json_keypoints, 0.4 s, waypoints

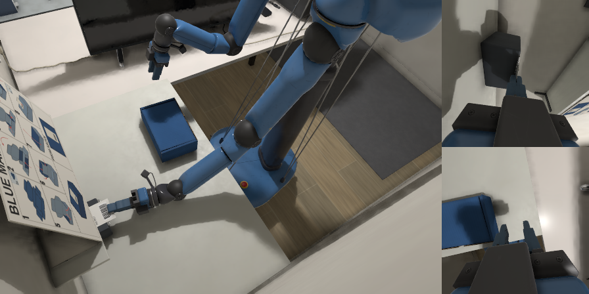R 519 -128 953, 27 6 -96, 24 -97 1, 34. L 723 387 876, 99 11 0, 0 0 100, 0. Base. Camera 554 779 1877, -21 -48 -85, -97 22 11
{"right": {"points": [487.0, -135.1, 1068.6, 512.8, -101.6, 953.1, 525.8, -153.8, 953.4]}, "left": {"points": [604.1, 373.2, 875.7, 723.4, 386.9, 885.7, 723.3, 386.9, 865.4]}, "base": [0.0, 0.0, 0.000]}

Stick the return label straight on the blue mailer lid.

{"left": {"points": [599.5, 367.2, 922.3, 718.7, 380.7, 932.7, 718.8, 380.8, 912.4]}, "base": [-0.2, -0.2, 0.000]}
